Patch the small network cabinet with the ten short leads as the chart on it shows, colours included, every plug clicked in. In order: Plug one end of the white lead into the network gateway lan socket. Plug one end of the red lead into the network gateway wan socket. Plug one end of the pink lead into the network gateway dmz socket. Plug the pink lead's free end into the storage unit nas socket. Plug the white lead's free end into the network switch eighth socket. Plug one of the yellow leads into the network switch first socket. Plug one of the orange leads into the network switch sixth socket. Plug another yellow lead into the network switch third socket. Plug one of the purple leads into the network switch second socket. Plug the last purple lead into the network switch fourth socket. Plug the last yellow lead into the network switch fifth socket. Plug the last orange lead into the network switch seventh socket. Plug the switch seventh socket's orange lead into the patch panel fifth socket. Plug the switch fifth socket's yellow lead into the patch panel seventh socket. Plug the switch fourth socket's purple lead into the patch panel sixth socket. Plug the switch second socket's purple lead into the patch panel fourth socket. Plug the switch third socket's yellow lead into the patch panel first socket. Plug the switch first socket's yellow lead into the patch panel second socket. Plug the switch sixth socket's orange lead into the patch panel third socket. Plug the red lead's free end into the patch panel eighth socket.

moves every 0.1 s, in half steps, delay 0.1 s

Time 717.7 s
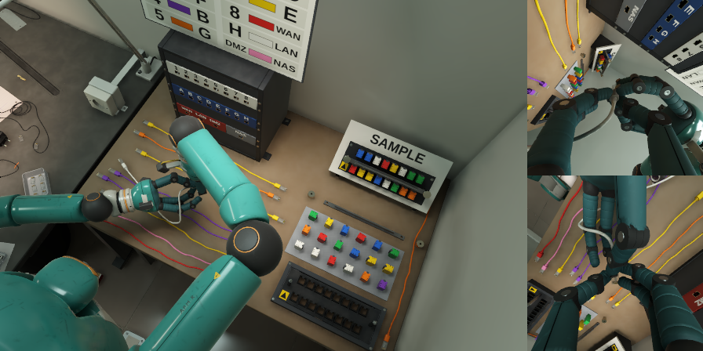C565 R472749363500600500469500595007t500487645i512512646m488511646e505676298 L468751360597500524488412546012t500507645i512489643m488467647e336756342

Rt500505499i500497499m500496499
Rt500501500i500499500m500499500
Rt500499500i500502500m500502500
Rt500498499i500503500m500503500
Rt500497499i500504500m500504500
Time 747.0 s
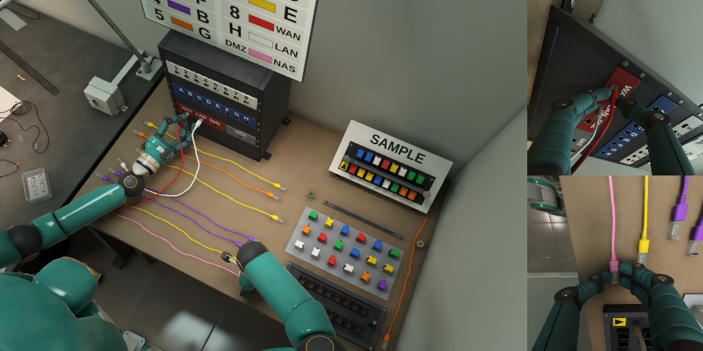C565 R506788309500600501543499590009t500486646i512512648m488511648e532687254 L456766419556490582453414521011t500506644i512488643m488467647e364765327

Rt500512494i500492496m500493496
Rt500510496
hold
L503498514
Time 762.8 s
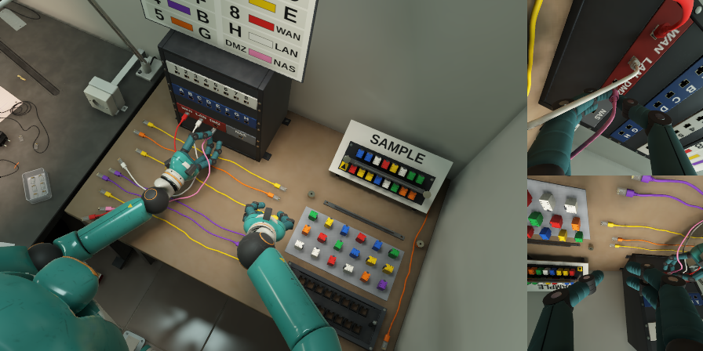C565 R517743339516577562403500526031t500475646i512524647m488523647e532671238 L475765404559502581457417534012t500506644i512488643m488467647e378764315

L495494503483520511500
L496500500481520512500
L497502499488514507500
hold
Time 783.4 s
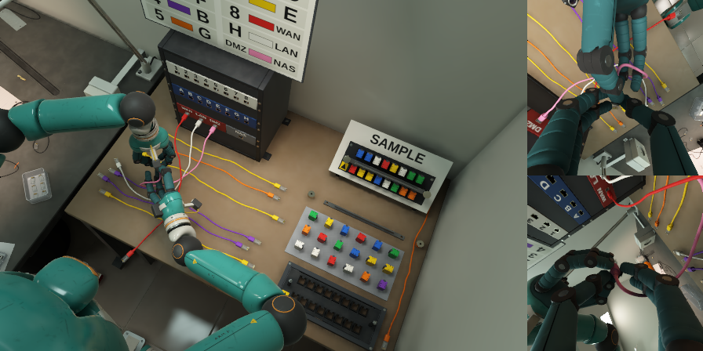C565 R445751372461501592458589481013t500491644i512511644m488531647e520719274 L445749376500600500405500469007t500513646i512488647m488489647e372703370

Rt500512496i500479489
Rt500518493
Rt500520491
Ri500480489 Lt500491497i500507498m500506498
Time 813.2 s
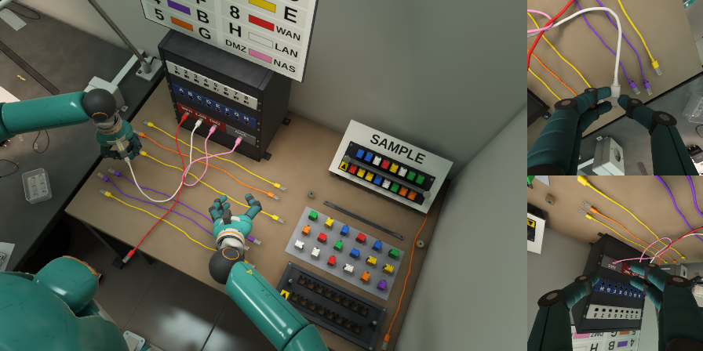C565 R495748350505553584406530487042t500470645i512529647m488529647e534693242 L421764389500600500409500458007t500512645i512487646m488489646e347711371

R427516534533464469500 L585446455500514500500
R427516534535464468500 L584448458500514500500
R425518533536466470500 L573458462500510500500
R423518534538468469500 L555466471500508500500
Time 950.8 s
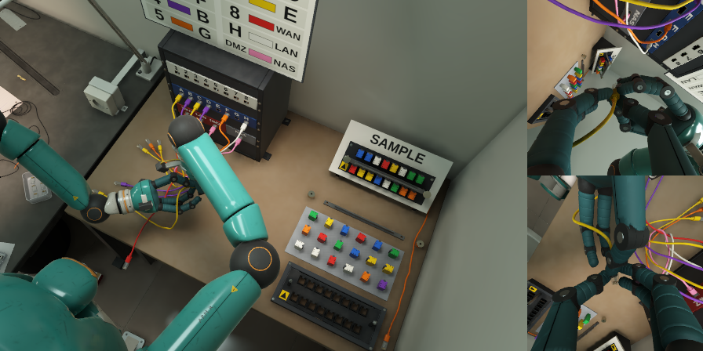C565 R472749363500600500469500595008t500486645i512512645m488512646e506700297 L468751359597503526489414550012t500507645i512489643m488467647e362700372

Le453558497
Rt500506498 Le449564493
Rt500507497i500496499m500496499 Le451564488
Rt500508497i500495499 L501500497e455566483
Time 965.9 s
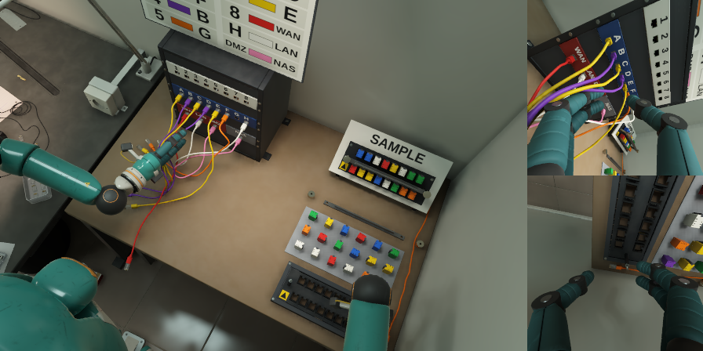C565 R575761276519597488530506595059t500461646i512537647m488537646e532684219 L457746391562507578529406485031t500525646i512477647m488477646e351721367

R531522486504522503500 L446490508452492464500e436496500
R511508494 L446488522446490470500
L447486528445488473500
L449488527446486474500
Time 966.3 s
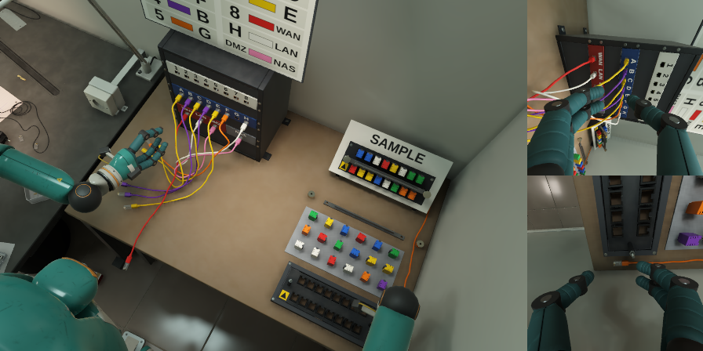C565 R582767272513598487547505588059t500461646i512537647m488537646e533689222 L444744391561519577503402521031t500525646i512477647m488477646e337721367

L448490525447484476500
L446492522447480476500
L444496514448476475500
L442500506449474477500
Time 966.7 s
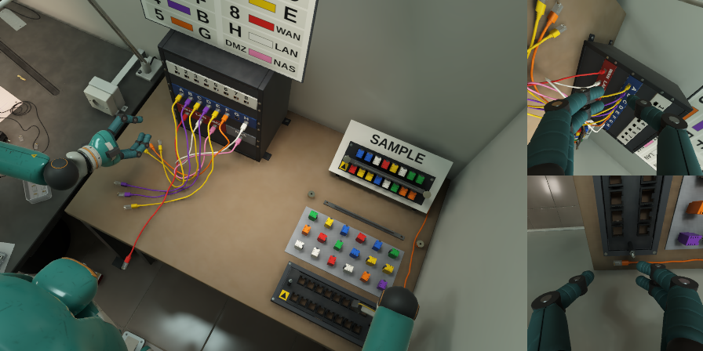C565 R582767272513598487546505588059t500461646i512537647m488537646e532688222 L431742397557540572477424561031t500525646i512477647m488477646e322715366

L441500504449474480500
L441500504449472480500
L441502504451468480500
L441502504452466482500
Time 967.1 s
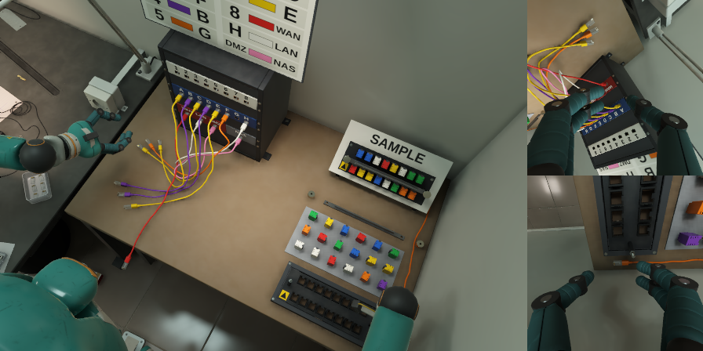C565 R582767272513598487546505588059t500461646i512537647m488537646e532688221 L417742398551558564453457577031t500525646i512477647m488477646e311710363

L441500504453464484500
L441502504454462486500
L450502504462466488500
L461502503471472493500
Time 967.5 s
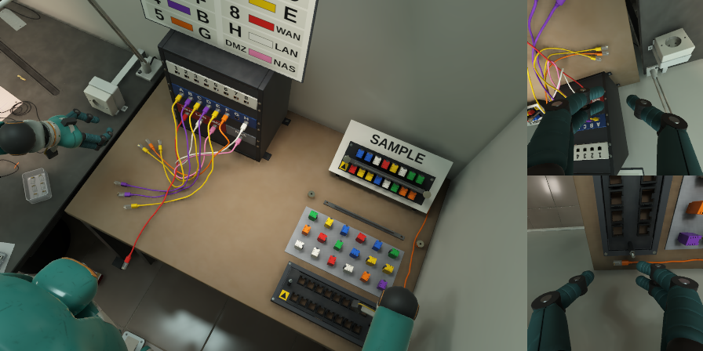C565 R582767272513598487546505588059t500461646i512537647m488537646e532688222 L406743398544571555431487572031t500525646i512477647m488477646e306705360

L478502500482484496500
L494500501
hold
hold
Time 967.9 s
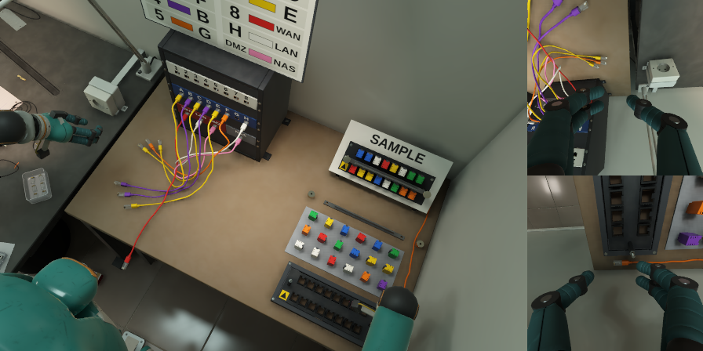C565 R582767272513598487546505588059t500461646i512537647m488537646e532688222 L400743399540577549422500563031t500525646i512477647m488477646e303703359

hold
hold
hold
hold
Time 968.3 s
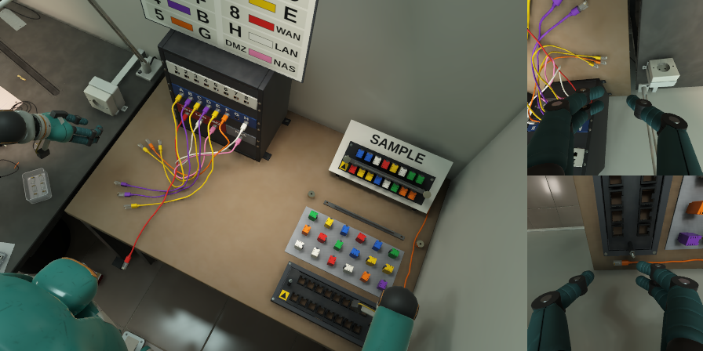C565 R582767272513598487546505588059t500461646i512537647m488537646e532688222 L401743399540577549422500563031t500525646i512477647m488477646e303703359

hold
R511518494502500504500
R521534489501498506500
R527544486502498508500
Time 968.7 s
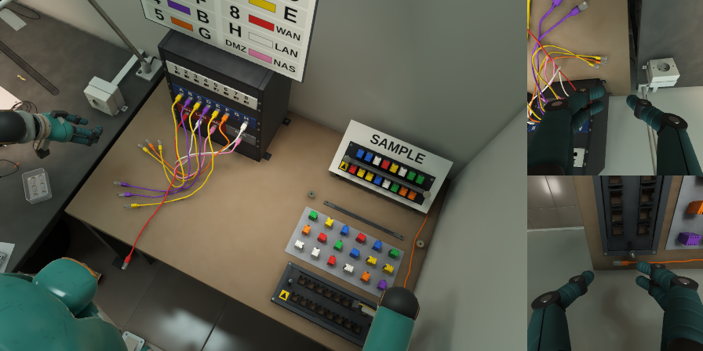C565 R583768272512598488546505589059t500461646i512537647m488537646e533689222 L401743399540577550423500563031t500525646i512477647m488477646e303703359

R525544487503498505500
R522544486503498505500
R519544490
R512546496503500501500
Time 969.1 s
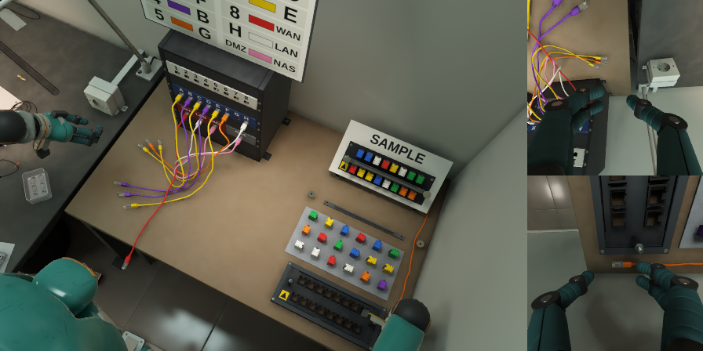C565 R589779269507599490544506589059t500461646i512537647m488537646e533698227 L401743399540577550423500563031t500525646i512477647m488477646e303703359

R504546498
R500536500500500500500
R500524500
R500512500
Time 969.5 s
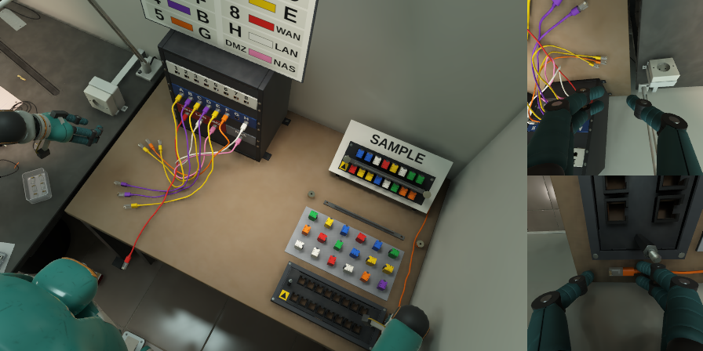C565 R590787268507599491544505589059t500461646i512537646m488538646e533703229 L401743399540577550423500563031t500525646i512477647m488477646e303703359

hold
Ri500502501
Ri500503501
R497508495
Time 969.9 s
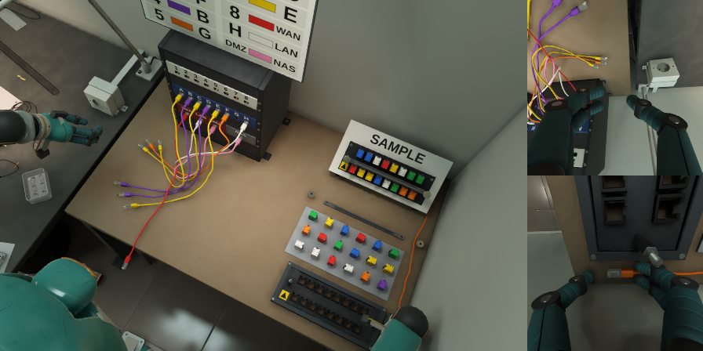C565 R590788269507599492544504589058t500461646i512536646m488538646e533703228 L400743399540577549423500563031t500525646i512477647m488477646e303703359

R493504488i500504501
R487500480
R483500473498502501500i500501501e499474476
R481502469i500498501e500478475
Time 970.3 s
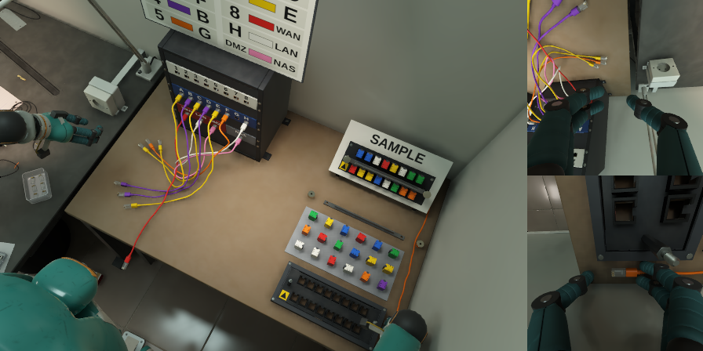C565 R588787265507599492545504589062t500461646i512542647m488538646e533699224 L401743399540577550423500563031t500525646i512477647m488477646e303703359

R483502468498502501500i500497501e498482474
R483502473498502501500i500497500
R484502470i500495500
R484502470498502501500i500495500
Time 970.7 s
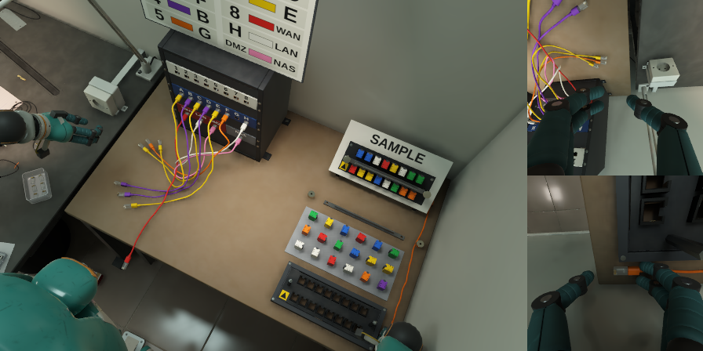C565 R584787259507599491546504589061t500461646i512541647m488538646e532695219 L401743399540577550423500563031t500525646i512477647m488477646e303703359

R482502471498504501500i500495500
R482502474498504501500i500495500
R480502474501510502500i500495500
R477504478501516502500
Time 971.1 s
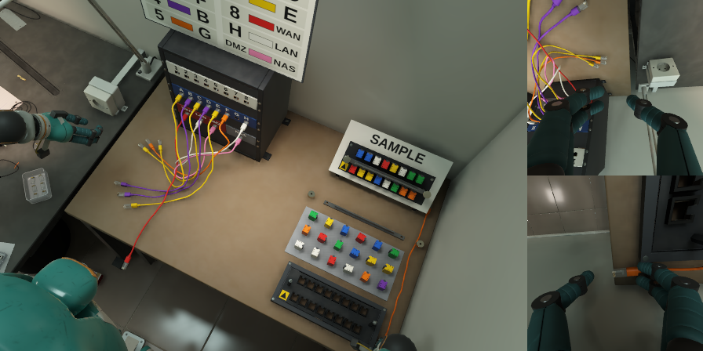C565 R580787254506599491550504587060t500461646i512538647m488538646e531691214 L401743399540577550423500563031t500525646i512477647m488477646e303703359

R476504481501518502500
R476502484502520504500
R474502489502522504500
R475502495502522504500
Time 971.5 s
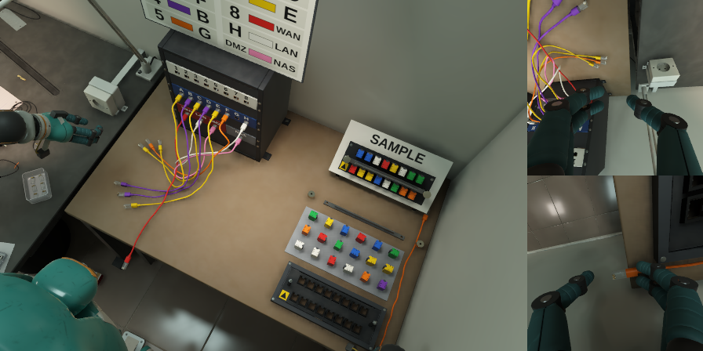C565 R576787251504600492561504579059t500461646i512537647m488538646e530688211 L401743399540577550423500563031t500525646i512477647m488477646e303703359

R486502499501514502500i500498499
R495502498i500499499
hold
hold
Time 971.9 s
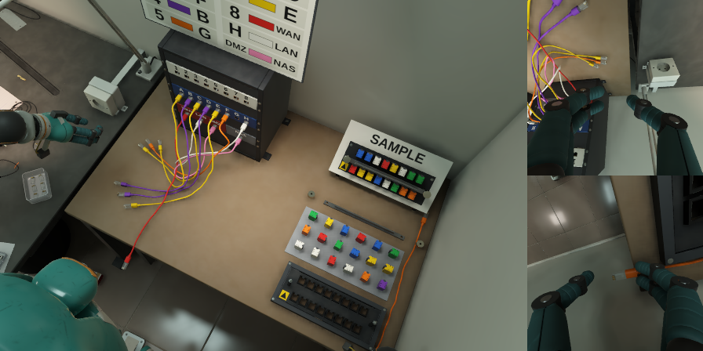C565 R573788250502600493567503574058t500461646i512536646m488538646e529687210 L401743399540577550423500563031t500525646i512477647m488477646e303703359

Ri500501500
hold
R501498502t500504500i500496501m500496500
R505482506t500512500i500488501m500488500
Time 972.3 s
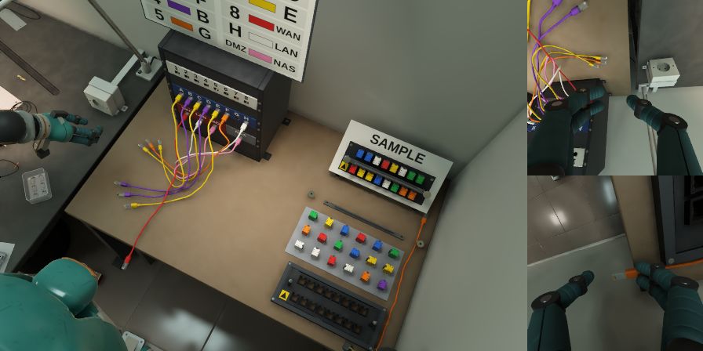C565 R573788250502600493567504574058t500462646i512536646m488537646e529687210 L401743399540577550423500563031t500525646i512477647m488477646e303703359

R511468512500498500500t500512500m500488500
R507464512499482498500t500512500i500489500m500488500
R498468513499464498500t500506500m500495500
R493474513501452497500t500505500m500495500
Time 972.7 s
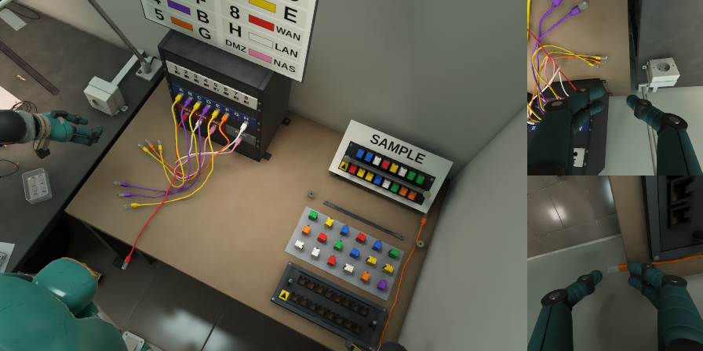C565 R574781252504600493560504580033t500475646i512524647m488525647e529685210 L401743399540577550423500563031t500525646i512477647m488477646e303703359

R494482510501450497500t500503499i500497499m500498499
R493486508499448498500t500507498i500495499m500495499
R495486507497448499500t500501500i500499500m500498500
R496492505497448499500
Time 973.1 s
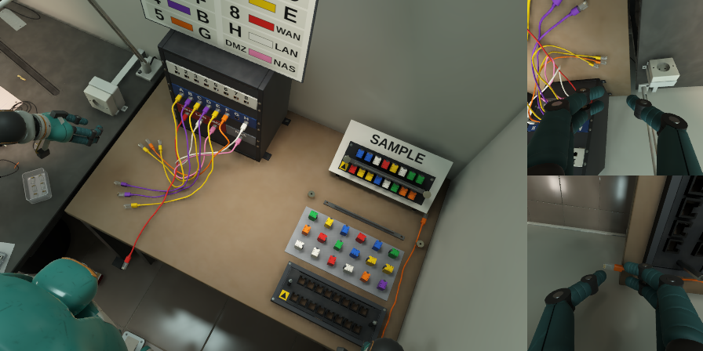C565 R573777255509599495520504598022t500481645i512519646m488520646e528680208 L401743399540577550423500563031t500525646i512477647m488477646e303703359

R496498502496448500500
R499500498494448501500
R501500497495448503500t500499500i500501500
R500502500495448503500
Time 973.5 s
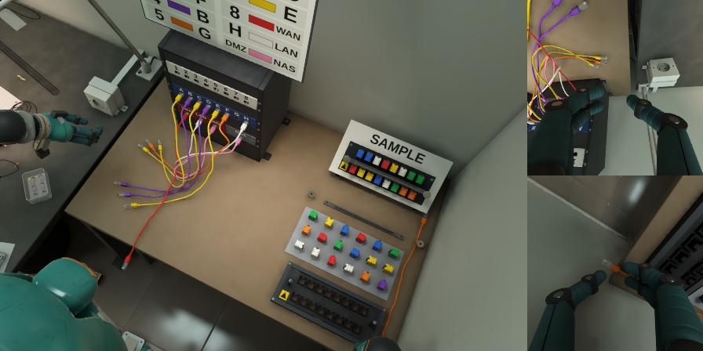C565 R572776255510599494481507598025t500479645i512520646m488521646e528679208 L401743399540577550423500563031t500525646i512477647m488477646e303703359

R500502500495448503500
R504504498495448503500
R507508496496448502500
R511512494497448504500
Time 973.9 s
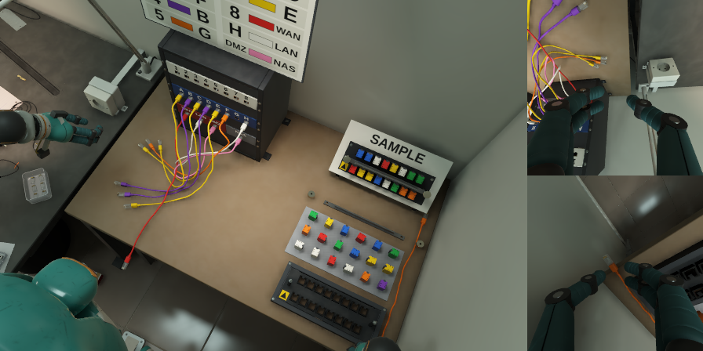C565 R573777254511599495444510582026t500478645i512521646m488521646e528680208 L401743399540577550423500563031t500525646i512477647m488477646e303703359

R512512493496448505500
R511512494496450505500
R511512494497454504500
R507506496498472501500
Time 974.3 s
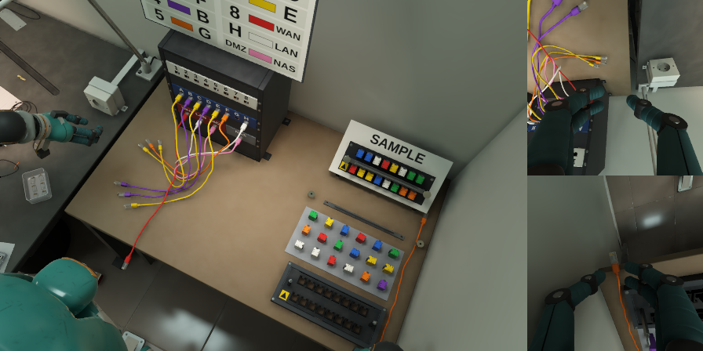C565 R575780253509599495420510559026t500478645i512521646m488521646e528682208 L401743399540577550423500563031t500525646i512477647m488477646e303703359

hold
R502500499500498500500
hold
Rt500499500
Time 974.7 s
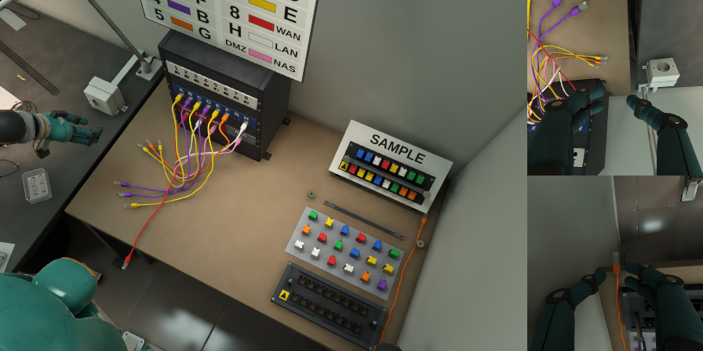C565 R576780253510599496415511552025t500479645i512521646m488521646e528683208 L401743399540577550423500563031t500525646i512477647m488477646e303703359

R502502499t500501500
R499514494501498502500t500504499i500497499m500498499
R498528488500496504500t500507498i500495499m500495499
R496534488500496504500t500509497i500492498m500493498
R498534492502498504500t500496501i500501501m500500501
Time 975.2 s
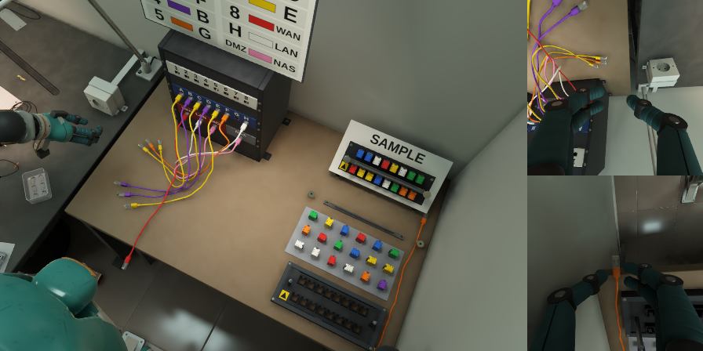C565 R575783252509600496414510550019t500483645i512519646m488519646e529684208 L400743399540577550423500563031t500525646i512477647m488477646e303703359

R500526496502498504500e503514505
R501520497e504510507
Rt500495501e503506505
Rt500496501m500501500
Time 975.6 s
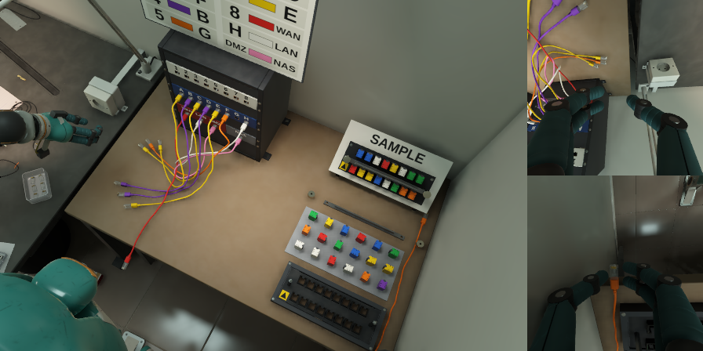C565 R575789251507600497413508549020t500481645i512519647m488518647e529687209 L400743399541577550423500563031t500525646i512477647m488477646e303703359

Rt500496501
hold
Rt500503500i500495500m500496500
R504498498t500506500m500495500
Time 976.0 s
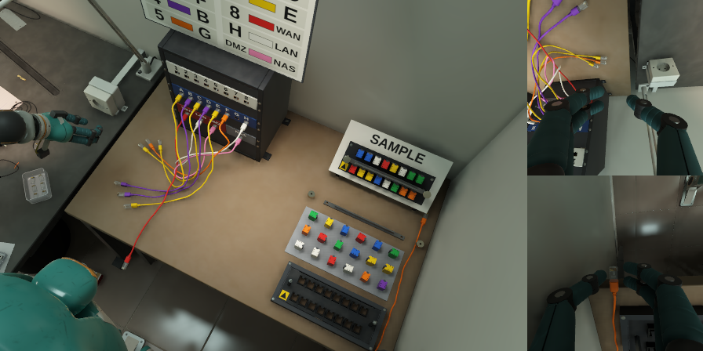C565 R574790251507600496413508549023t500479646i512519647m488519647e529687209 L400743399540577550423500563031t500525646i512477647m488477646e303703359

R502496499i500494500m500495500
Rt500506500i500494500m500495500
R499498503t500506500i500494500m500495500
Rt500506500i500494500m500495500
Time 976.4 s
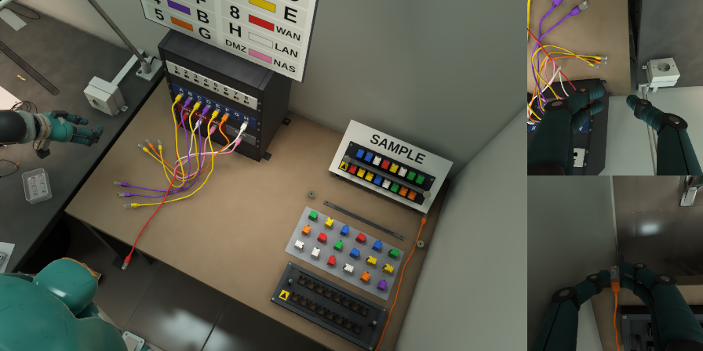C565 R575789251507600497413508549010t500486646i512513647m488514647e529687209 L401743399540577550423500563031t500525646i512477647m488477646e303703359

Rt500504498i500497498m500498499
Rt500508495i500493496m500494497
Rt500513493i500490495m500490495
Rt500515493i500489495m500489495
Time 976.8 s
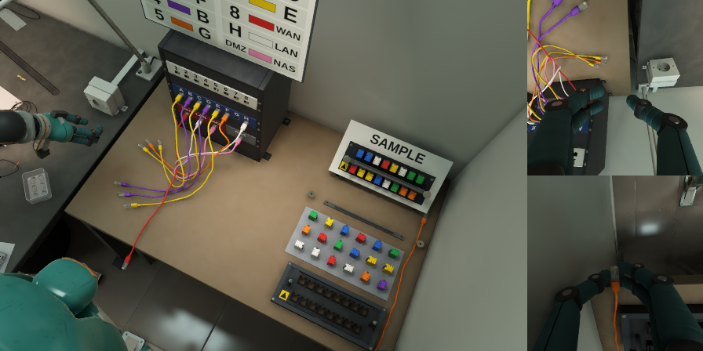C565 R575789251507600497413507549007t500487645i512511647m488512647e529687209 L401743399540577550423500563031t500525646i512477647m488477646e303703359

Rt500514494
Rm500490496
hold
R500496500
R499478503
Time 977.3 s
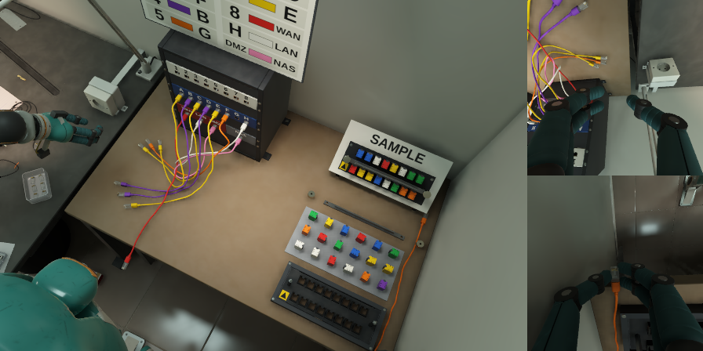C565 R575789251507600497413507549007t500488645i512511646m488512646e529687209 L401743399540577550423500563031t500525646i512477647m488477646e303703359

R499456507499500498500
R499446512499498498500
R498444513499496498500
R493444517497494499500
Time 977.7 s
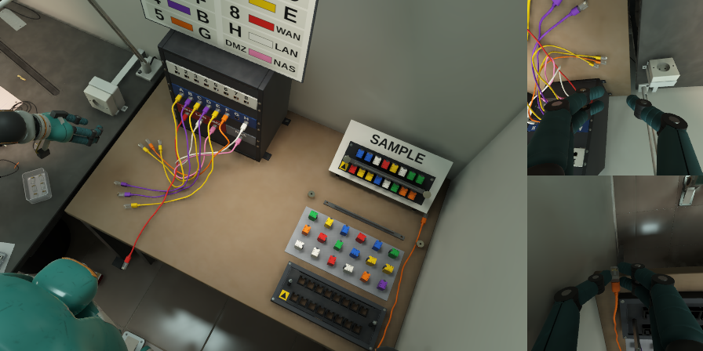C565 R575781252508600496413509549007t500488645i512511646m488512646e528682208 L401743399540577550423500563031t500525646i512477647m488477646e303703359

R491446521497494499500
R491448521497494499500
R489448522498492501500
R491450521498492501500
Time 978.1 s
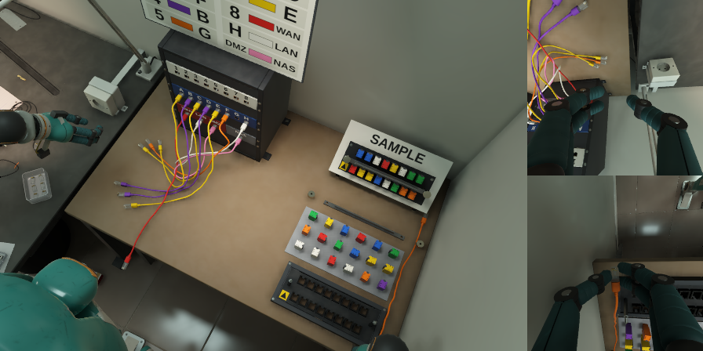C565 R573768257509599495411510544007t500488645i512511646m488512646e527675207 L401743399540577550423500563031t500525646i512477647m488477646e303703359

R491456518
R497474511500498500500
R497490504
hold
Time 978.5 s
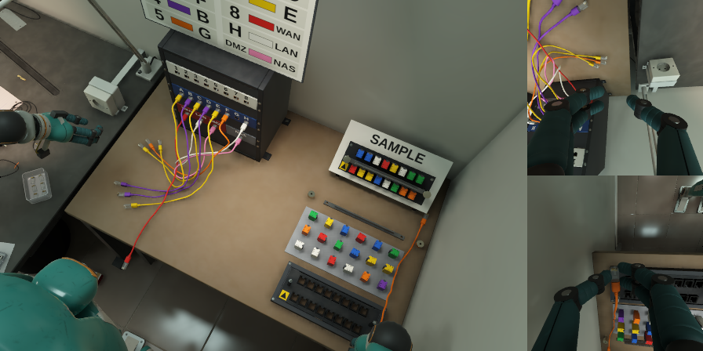C565 R571760260509599495409510541007t500488645i512511646m488512646e526673207 L401743399540577550423500563031t500525646i512477647m488477646e303703359

R500500500
R501500502500502500500
R500490513504520498500
R501478527507538496500
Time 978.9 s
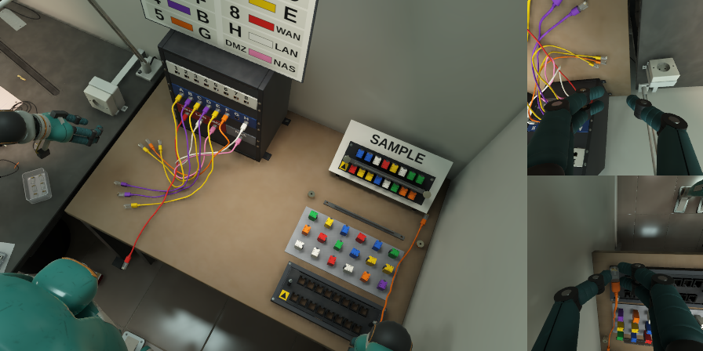C565 R571760260509599495410510541007t500488645i512511646m488512646e526673207 L401743399540577550423500563031t500525646i512477647m488477646e303703359

R497470533512550496500
R498468535512554496500
R499466537512556496500
R499468537512556496500
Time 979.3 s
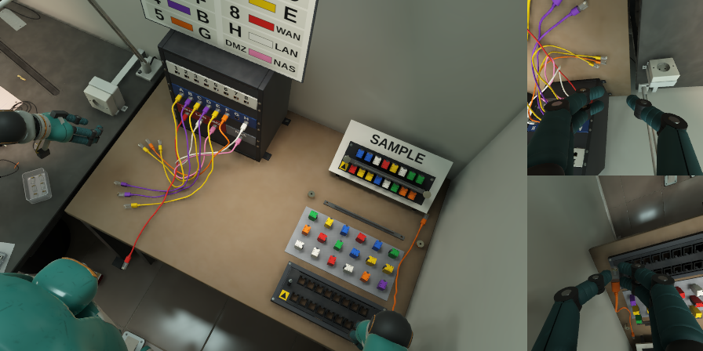C565 R571754267510599499429508570007t500488645i512511646m488512646e526673208 L401743399540577550423500563031t500525646i512477647m488477646e303703359

R501468540514556497500
R503466544515556499500
R507462548517554502500
R512458548519554506500
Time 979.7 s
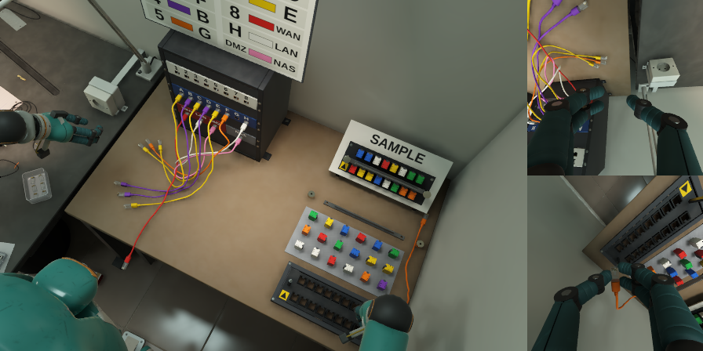C565 R571747276513599504465500593007t500488645i512511646m488512646e527674210 L401743399540577550423500563031t500525646i512477647m488477646e303703359

R513458550520554508500
R514458552519554506500
R513458554521552505500e509506525 Le500498500
R513456554521550505500e507500526
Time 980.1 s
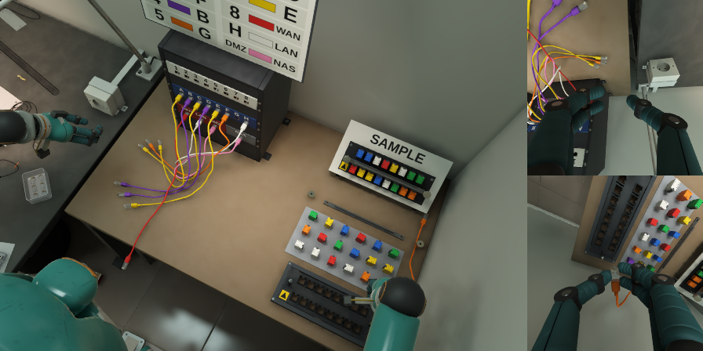C565 R574736288512598515510484598007t500488645i512511646m488512646e530678215 L401743399540577550423500563031t500525646i512477647m488477646e303703359

R518450556522542504500e508504528
R524448559524530499500
R528446562527518495500
R530444561526508493500
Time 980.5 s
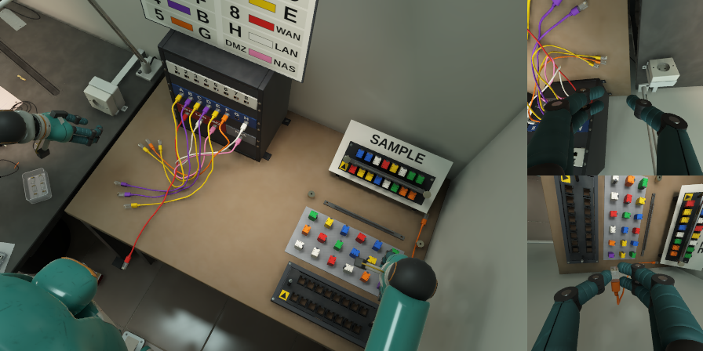C565 R577727299515595527535470589007t500488645i512511646m488512646e531678220 L401743399540577550423500563031t500525646i512477647m488477646e303703359

R530442561527504491500
R531444558527506491500
R529450555523506492500
R524458546519504492500
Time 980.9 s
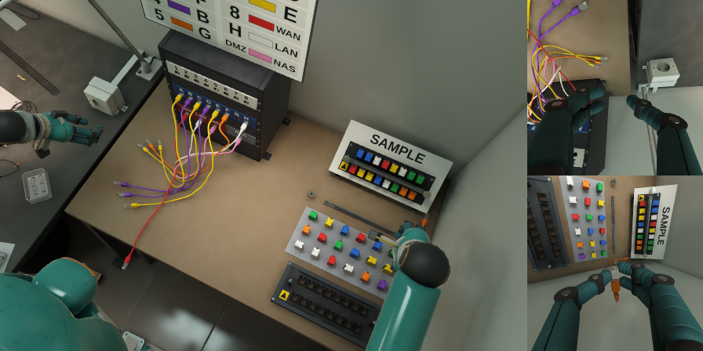C565 R584714313522587544538451579007t500488645i512511646m488512646e532680226 L401743399540577550423500563031t500525646i512477647m488477646e303703359

R515472528512502493500
Rt500513494i500490496m500489495
hold
hold
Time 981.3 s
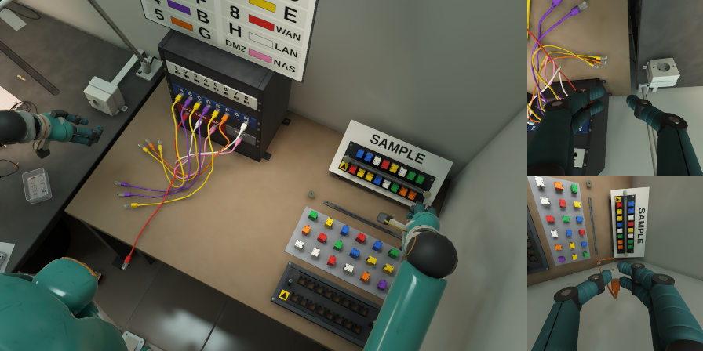C565 R588708320526582551537443573007t500488645i512511646m488512646e533681230 L401743399540577550423500563031t500525646i512477647m488477646e303703359

hold
hold
hold
hold
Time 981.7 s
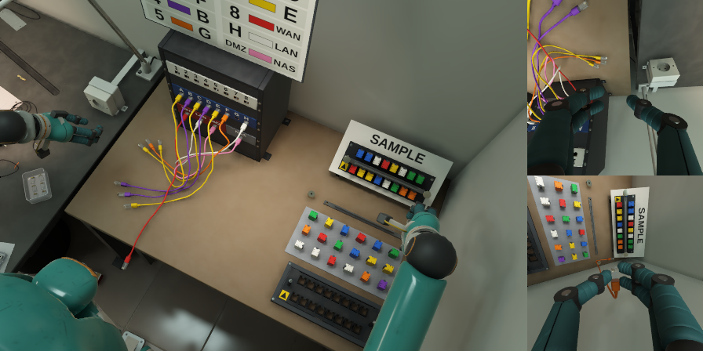C565 R588708320526582551537443573007t500488645i512511646m488512646e533681230 L401743399540577550423500563031t500525646i512477647m488477646e303703359

hold
hold
hold
hold
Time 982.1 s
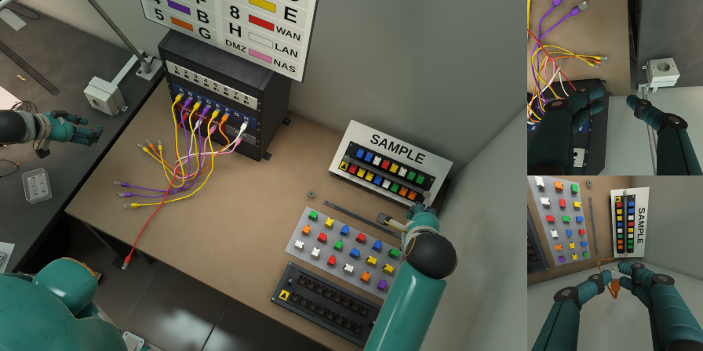C565 R588708320526582551537443573007t500488645i512511646m488512646e533681230 L401743399540577550423500563031t500525646i512477647m488477646e303703359

hold
hold
hold
hold
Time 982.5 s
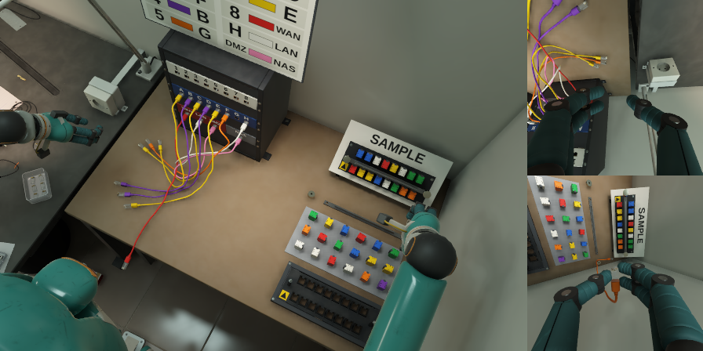C565 R588708319526582551537443573006t500488645i512511646m488512646e533681230 L401743399540577550423500563031t500525646i512477647m488477646e303703359

hold
hold
hold
hold
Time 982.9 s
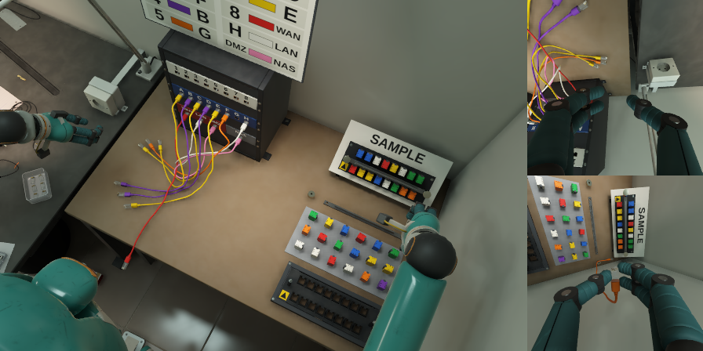C565 R588708319526582551537443573006t500488645i512511646m488512646e533681230 L401743399540577550423500563031t500525646i512477647m488477646e303703359

hold
hold
hold
hold
